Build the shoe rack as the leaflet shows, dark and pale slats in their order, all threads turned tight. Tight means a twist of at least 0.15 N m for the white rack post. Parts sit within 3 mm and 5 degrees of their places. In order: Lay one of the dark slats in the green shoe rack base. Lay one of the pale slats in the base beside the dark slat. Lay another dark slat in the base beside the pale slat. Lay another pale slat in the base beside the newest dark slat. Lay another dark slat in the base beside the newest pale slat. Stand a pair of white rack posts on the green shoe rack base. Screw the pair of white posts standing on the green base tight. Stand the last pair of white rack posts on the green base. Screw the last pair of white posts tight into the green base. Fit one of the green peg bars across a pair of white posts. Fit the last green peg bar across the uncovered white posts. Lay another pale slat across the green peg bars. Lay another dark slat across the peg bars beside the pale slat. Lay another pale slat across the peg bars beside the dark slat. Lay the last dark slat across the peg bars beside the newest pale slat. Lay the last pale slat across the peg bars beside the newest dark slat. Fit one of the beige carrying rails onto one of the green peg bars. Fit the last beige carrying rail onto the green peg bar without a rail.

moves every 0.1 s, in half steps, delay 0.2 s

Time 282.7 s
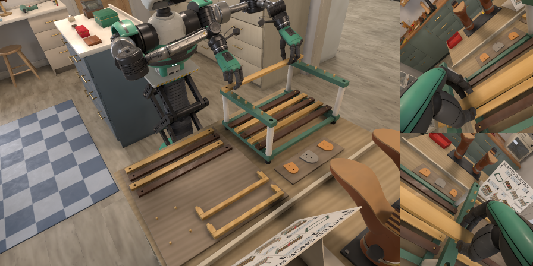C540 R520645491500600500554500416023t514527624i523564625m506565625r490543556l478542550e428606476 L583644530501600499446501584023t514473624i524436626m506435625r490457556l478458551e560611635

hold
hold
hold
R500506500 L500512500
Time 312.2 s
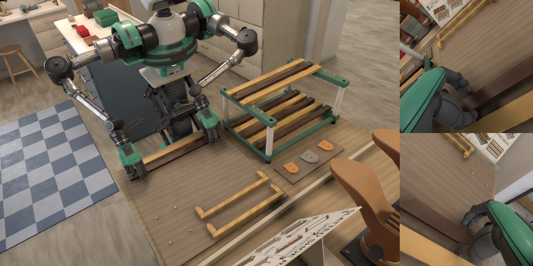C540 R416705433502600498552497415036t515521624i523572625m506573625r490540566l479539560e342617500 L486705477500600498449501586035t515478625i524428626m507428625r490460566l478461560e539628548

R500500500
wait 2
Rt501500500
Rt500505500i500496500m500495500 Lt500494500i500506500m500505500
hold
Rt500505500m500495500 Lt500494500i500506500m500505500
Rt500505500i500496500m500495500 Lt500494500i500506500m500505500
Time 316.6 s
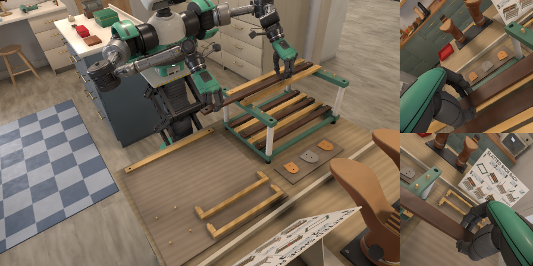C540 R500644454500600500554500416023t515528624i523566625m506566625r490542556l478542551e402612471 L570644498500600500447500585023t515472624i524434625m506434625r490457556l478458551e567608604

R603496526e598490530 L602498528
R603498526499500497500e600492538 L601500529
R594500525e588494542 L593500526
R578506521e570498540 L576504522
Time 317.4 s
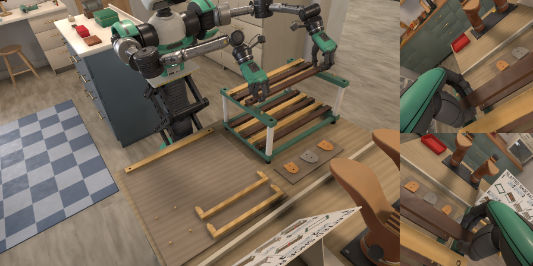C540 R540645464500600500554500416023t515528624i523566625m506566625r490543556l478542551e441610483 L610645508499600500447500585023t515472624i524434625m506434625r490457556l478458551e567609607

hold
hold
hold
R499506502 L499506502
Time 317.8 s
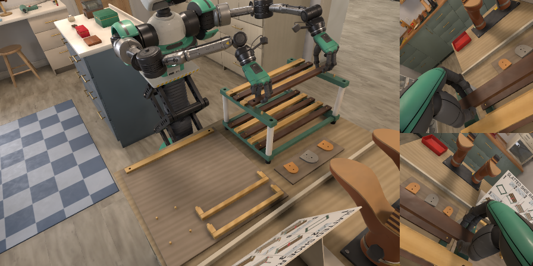C540 R541646464501600500554500416023t515528624i523566625m506566625r490543556l478542551e442610484 L611646508500600500447500585023t515472624i524434625m506434625r490457556l478458551e567610607

R498512503 L498512503
R499514502 L498514503
R498510499 L497510501
R498510499 L497510501
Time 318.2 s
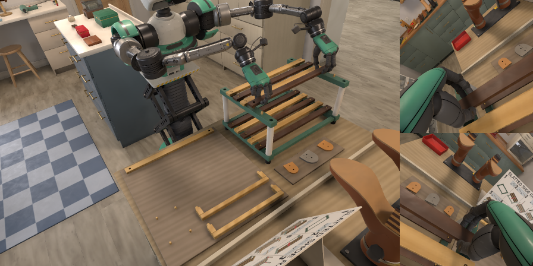C540 R541648465501600500554500416023t515528624i523566625m506566625r490543556l478542551e442611483 L611648509500600500446500584023t515472624i524434625m506434625r490457556l478458551e567610608

R498510499 L498510499
R499510502 L500510500
R499510502 L499508502
L499504502
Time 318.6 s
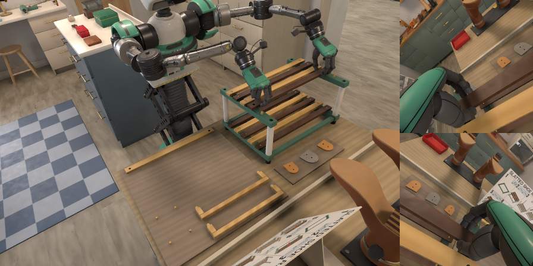C540 R541651464501600500554499416023t514528624i523566625m506566625r490543556l478542551e442612483 L611650509500600500447500585023t515472624i524434625m506434625r490457556l478458551e567611608

hold
hold
R500500500t501513497i499494498m500493497 L500500500t501487496i499508498m500507497
Rt500504499i500498499m500498499 L500502500t500496499i500503499m500502499
Rt500499500i500501500m500501500 Lt500501500i500499500m500499500
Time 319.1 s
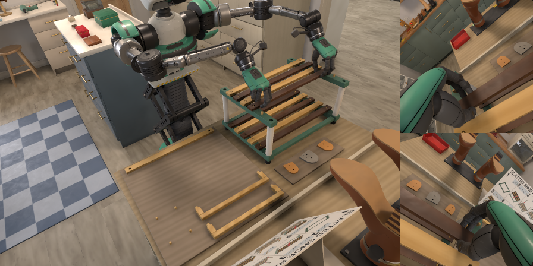C540 R541652465501600500554499416023t514528624i523566625m506566625r490543556l478542551e442613483 L611651509500600500447500585023t515472624i524434625m506434625r490457556l478458551e567611608

Rt500499500i500501500m500501500 Lt500501500i500498500m500498500
R501498498t500499500i500502500m500502500 L501498498t500501500i500498500m500498500
R501496498t500498500i500503500m500502500 L501496498t500502500i500498500m500497500
R500488500t500495500i500505500m500505500r500499501l500499501 L498486499t500505500i500495500m500495500r500501501l500501501
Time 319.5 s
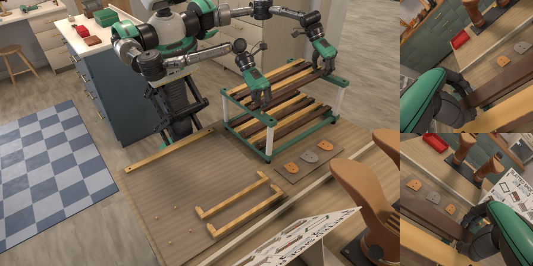C540 R541652465501600500554499416027t514525625i523567625m506567625r490543556l478542551e442613483 L611652509500600500447500585027t515474624i524432625m507432625r490457556l478458551e567611608

R496478502r500500503l500500503 L494474501t500504500m500496500r500501502l500502504
R487466501t501498500r500499504l500499504 L481462499r500502506l500501503
R476460496r500498507l501498506 L466458497r500501504l501501505
R455468492e459484475 L442470490r500503504
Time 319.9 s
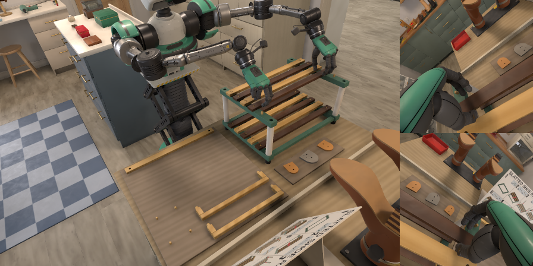C540 R541649465501600500554499416036t514521625i523572625m506572625r490542558l478542553e442612483 L611648509500600500447500585036t515478624i524428625m507428625r490458558l478460554e567611608

R433482489r500499504l500500502 L417484483r500502504l501501504e497488515
R416492485r500500502l500500502 L400494481499502502500l500500502
R409498485r500500502 L395496480l500500502
R406502485 L392500481r500499501
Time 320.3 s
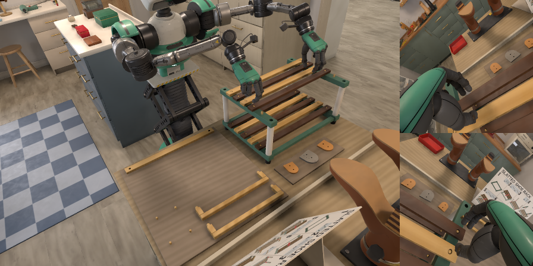C540 R530643463501600499554499416036t515521625i523572625m506572625r490540564l478540558e433609478 L596643506501600500447501585036t515479624i524427625m507427625r490461564l479461558e567609610

R407500484l501499501 L394500479r500499501
R407500484 L394500479r500499501
R407500484e410500487 L395498480e500488471
R407500484 L392498481
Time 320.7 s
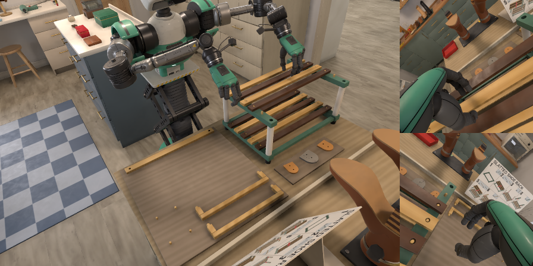C540 R510643460501600499554498416036t515521625i523572625m506572625r490540566l479539560e414611472 L573643503500600499447501585036t515479624i524427625m507427625r490460565l478461560e567608609

R407500484 L392498481500502500500
R406500485 L394500479
R407502484 L395500480
R412512484 L395498480e492482437
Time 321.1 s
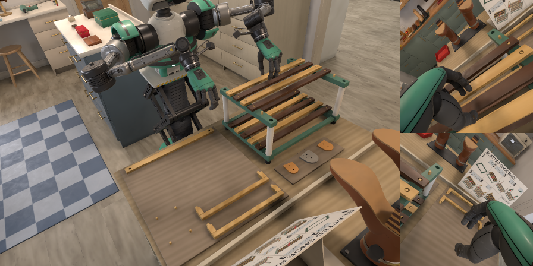C540 R490643457501600499554499416036t515521625i523572625m506572625r490540566l479539560e394612471 L550643499500600499448501585037t515479624i524427625m507427625r490460566l478461560e567606602

R416526485501502503500 L394498479e488478432
R421538485 L394498479e484482427
R425550486500500500500 L394502482e479486423
R427554487 L395500480e473484422
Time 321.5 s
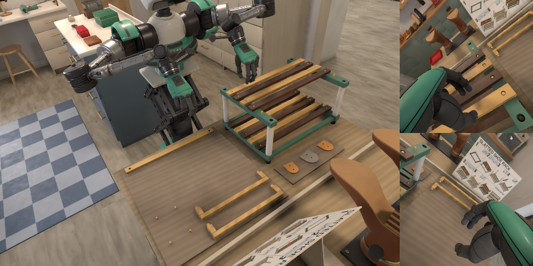C540 R471647454501600499553499415036t515521625i523572625m506572625r490540566l479539560e375614475 L526642495500600499448501585037t515479624i524427625m507427625r490460566l478461560e565603589

R428556488 L395498480498502499500e462482417
R427556490 L395500480e456484418
R426558489 L401508482e455488424
R427556487 L418526486
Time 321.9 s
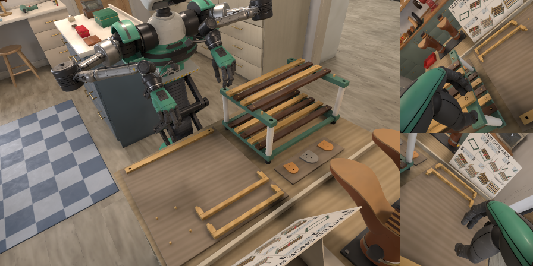C540 R455659451501600499553499415036t515521625i523572625m506572625r490540566l479539560e358616484 L503643492500600499449501586037t515479624i524427625m507427625r490460566l478461560e558599571

R427554487500502500500 L437550489
R428556488 L460578492
R428556488 L476596496
R428556488498500499500 L484604499e489542481
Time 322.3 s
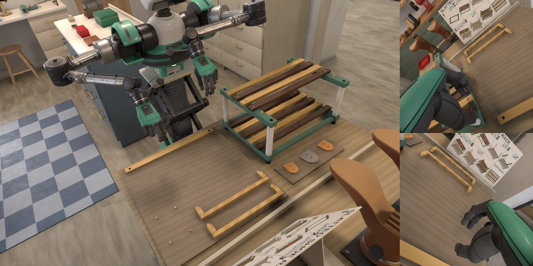C540 R438671449501600499553498415036t515521625i523572625m506572625r490540566l479539560e345615496 L486651489500600499449501586037t515479624i524427625m507427625r490460566l478461560e549599557

R427554487 L484606499e487544479
R425554486 L484606499e485550480
R428558488 L484606499e483554482
R438552488 L487594498e481546485
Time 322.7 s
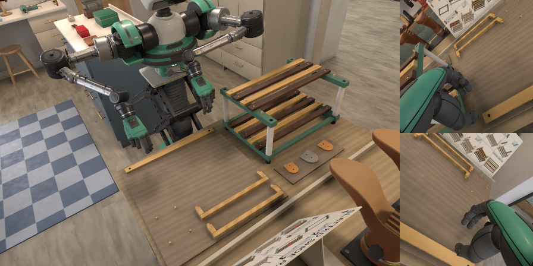C540 R422684446501600498553498415036t515521625i523572625m506572625r490540566l479539560e338612506 L482674489500600499449501586037t515479624i524427625m507427625r490460566l478461560e545609551

R451550491 L488588499e483544486
R469538496 L493562500
R485524497 L497536501
R496510499 L498516499
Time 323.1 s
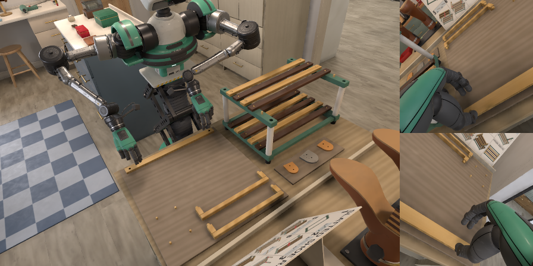C540 R410695444501600498553498415036t515521625i523572625m506572625r490540566l479539560e335610511 L479694488500600499449501586037t515479624i524427625m507427625r490460566l478461560e541620548

hold
hold
L502498501
hold
hold
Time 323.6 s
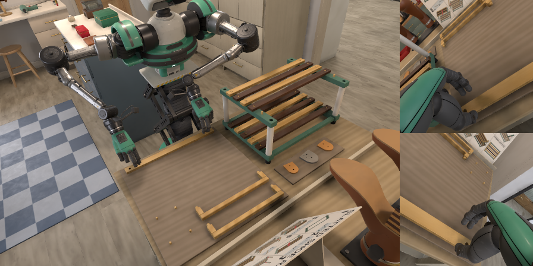C540 R409697444501600498553498415036t515521625i523572625m506572625r490540566l479539560e335610511 L479697488500600499449501586037t515479624i524427625m507427625r490460566l478461560e540623547

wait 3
R502514501498502499500 L503516499
R501528503 L504530501498502499500
R499532502 L503532499
R500528500 L501528498
